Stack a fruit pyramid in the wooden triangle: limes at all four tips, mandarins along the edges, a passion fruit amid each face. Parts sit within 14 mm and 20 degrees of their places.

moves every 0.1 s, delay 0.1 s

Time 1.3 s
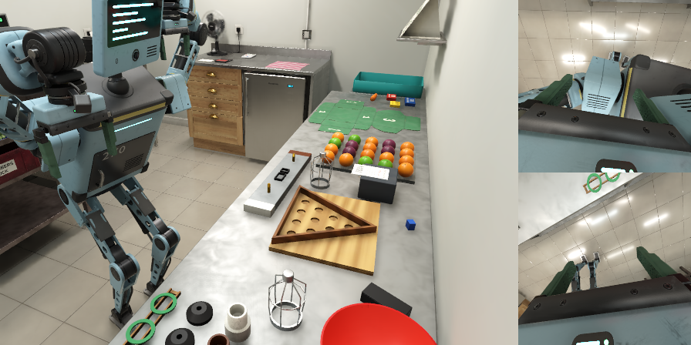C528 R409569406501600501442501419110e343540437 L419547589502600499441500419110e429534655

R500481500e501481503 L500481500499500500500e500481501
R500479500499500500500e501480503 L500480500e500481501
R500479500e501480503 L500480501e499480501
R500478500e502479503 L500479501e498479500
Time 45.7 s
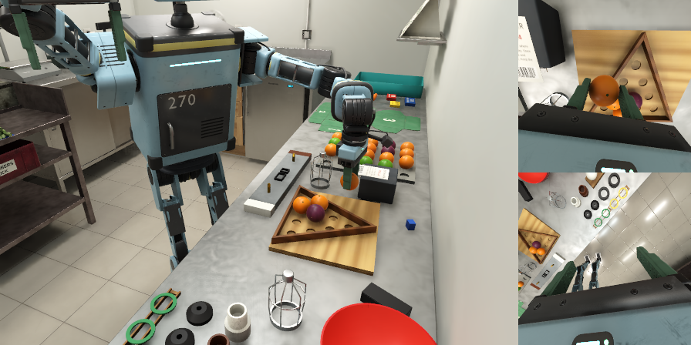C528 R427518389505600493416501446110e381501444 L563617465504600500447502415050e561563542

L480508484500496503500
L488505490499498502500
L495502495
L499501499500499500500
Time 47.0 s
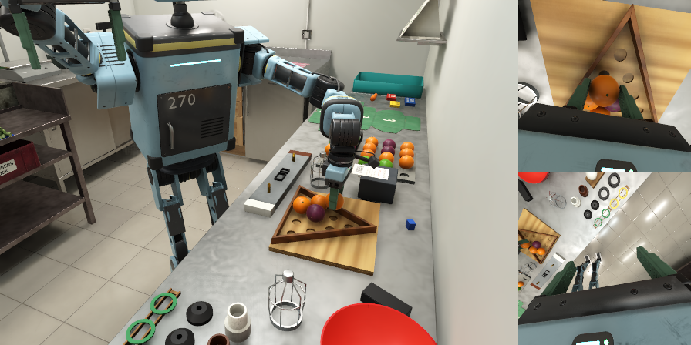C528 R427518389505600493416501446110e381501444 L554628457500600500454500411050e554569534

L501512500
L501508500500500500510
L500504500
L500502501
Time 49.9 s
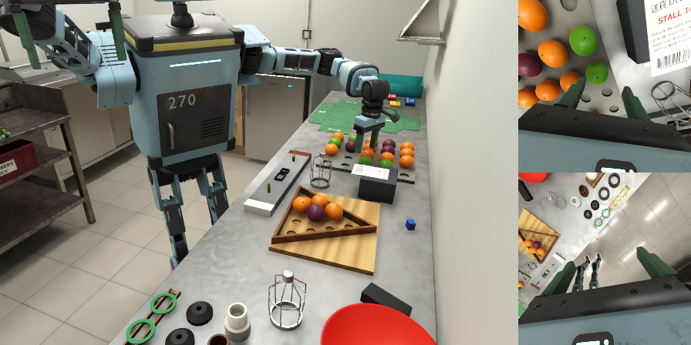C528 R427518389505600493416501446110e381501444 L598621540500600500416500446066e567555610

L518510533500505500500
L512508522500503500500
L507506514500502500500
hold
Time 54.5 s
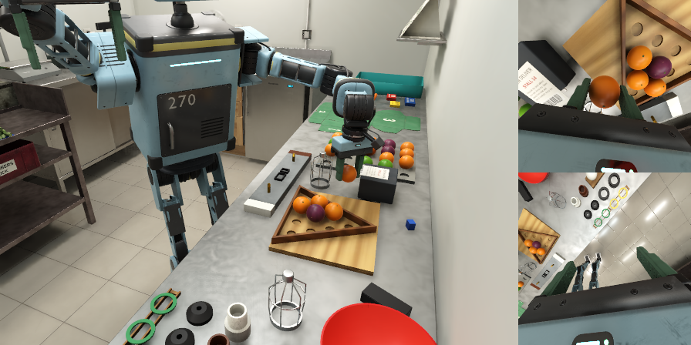C528 R427518389505600493416500446110e381501444 L564616473500600501406500466051e565563551

L475508453499503500500
L476508454500503500500
L479509460e470498460
L483509468499501499500
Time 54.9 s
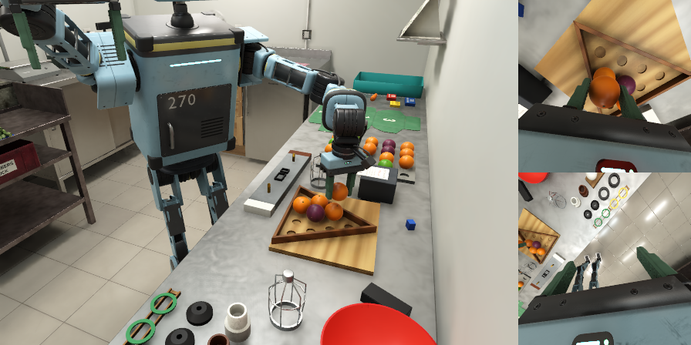C528 R427518389505600493416501446110e381501444 L552621451500600501404500471051e550564527

L489507478
L494506488
L497503495
hold
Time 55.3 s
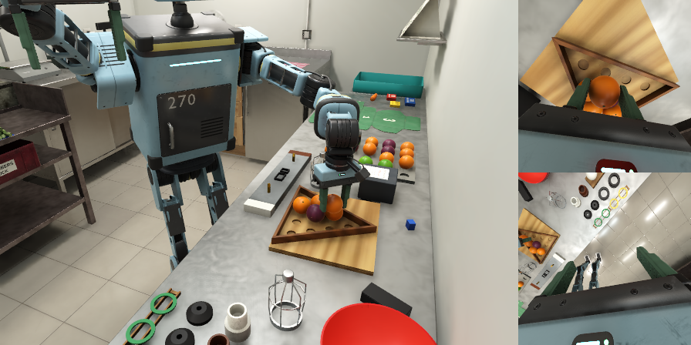C528 R427518389505600493416501446110e381501444 L549623445500600500404501471051e545564521

hold
L500499500
L500500500
L500504499
L500511499
L500519500500501500500
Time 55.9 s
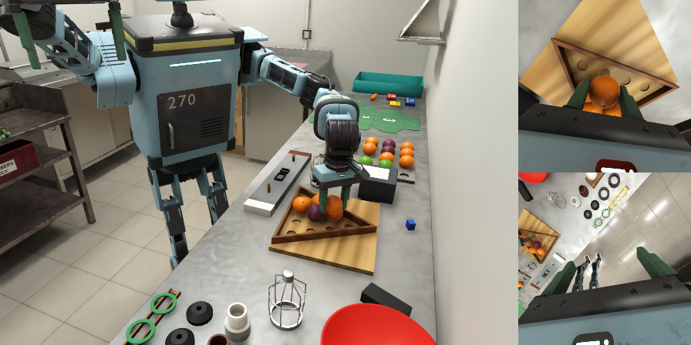C528 R427518389505600493416501446110e381501444 L548624444500600500404500471051e544565521

L500524500
L500524499
L500520499500500501500
L500513499
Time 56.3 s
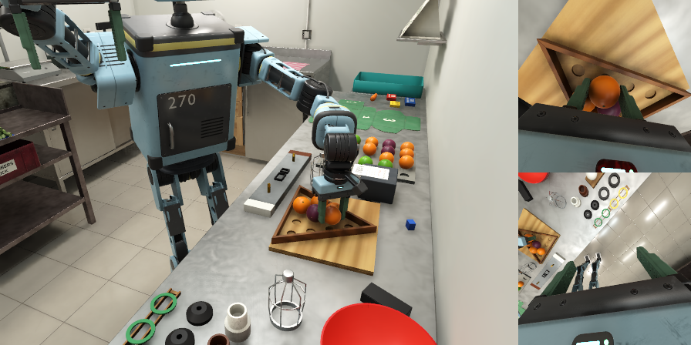C528 R427518389505600493416501446110e381501444 L549634444500600500404500472051e541570520

L500508500500500500510
L500504500
L500502500
hold
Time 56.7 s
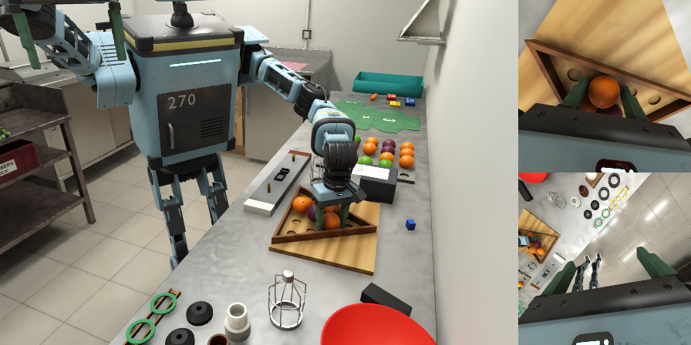C528 R427518389505600493416501446110e381501444 L548637444500600500404500472061e540571519

hold
hold
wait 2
L500494500
L501487500
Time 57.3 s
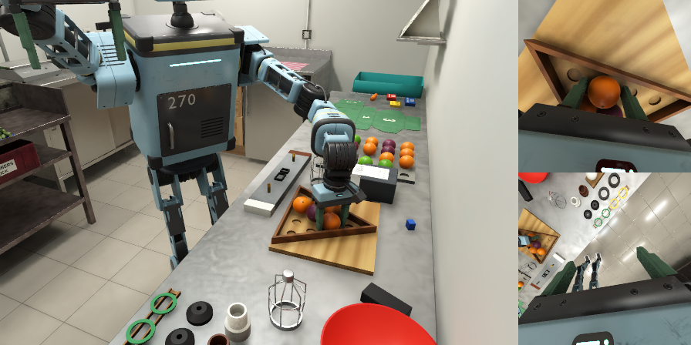C528 R427518389505600493416501446110e381501444 L548637444500600500404500472061e540571520

L501474500500499500500
L501465504501497500506e512482505
L504465519501493501500
L508472537502488501500
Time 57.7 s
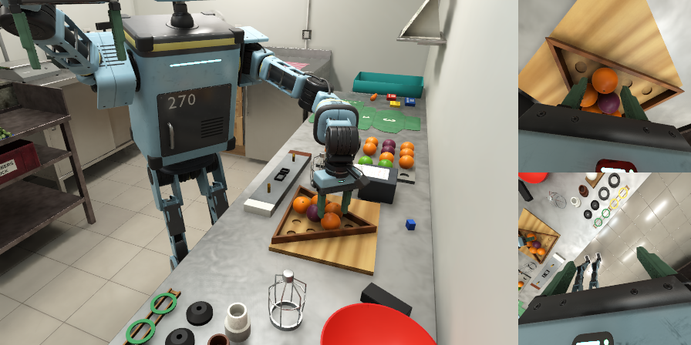C528 R427518389505600493416501446110e381501444 L549624447500600501406500467067e547565524

L511479547503485501500
L512482551503483501500
L511483551503482501500
L510484551503481502500e525494545
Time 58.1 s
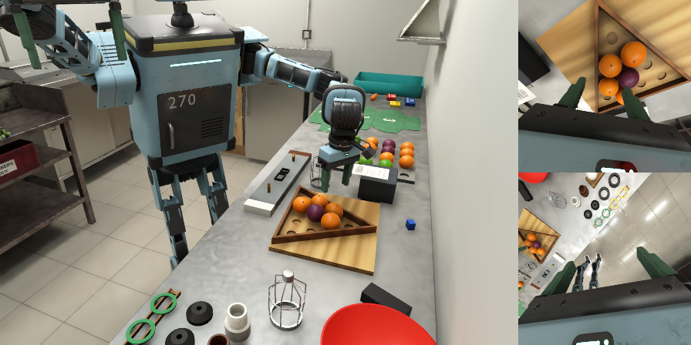C528 R427518389505600493416501446110e381501444 L554616465499600503414500448067e558564537

L510484549503481502500
L511485549503481501500
L510485547503481501500
L510485547503481502500
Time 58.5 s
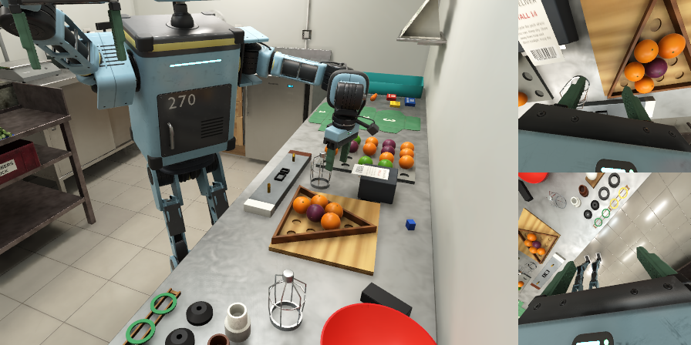C528 R427518389505600493416501446110e381501444 L558609486496600506432502427067e567562556

L510488546503482502500
L510492546503482501500
L510497547503481501500
L510500547503481501500
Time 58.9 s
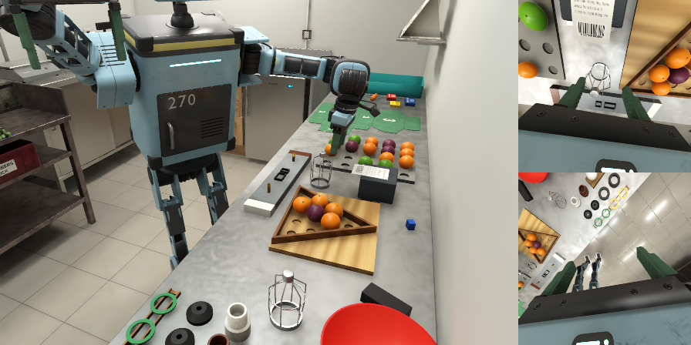C528 R427518389505600493416501446110e381501444 L563604509492599508458504409067e572559580

L509506547503482502500
L509511546503482502500
L510516546503482501500
L510518546503482501500
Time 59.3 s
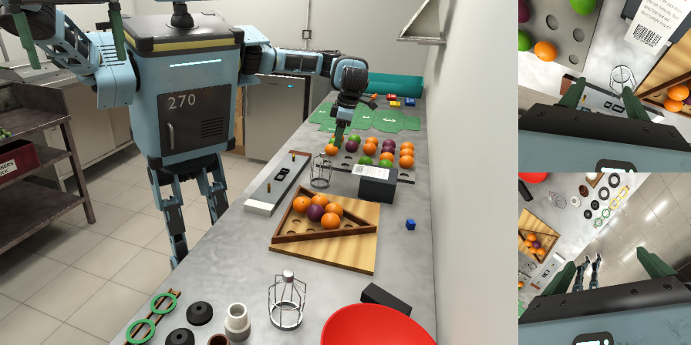C528 R427518389505600493416501446110e381501444 L566608526488599509481507402067e571557595

L510520547503482501500
L510521548503482501500
L510521548503483501500
L509520546502484501500
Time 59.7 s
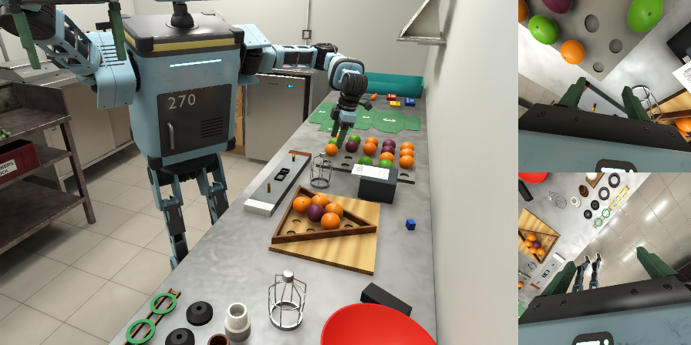C528 R427518389505600493416501446110e381501444 L571616547484598509508511401067e566553614

L508518541502487501500
L507515533501490500500
L505510522501493500500
L503505514501496500500
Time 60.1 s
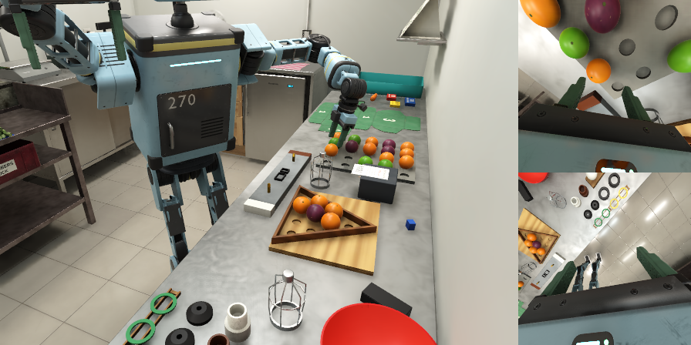C528 R427518389505600493416501446110e381501444 L574624564482598508526513404067e559546627

hold
L501501502
hold
hold
L499504500
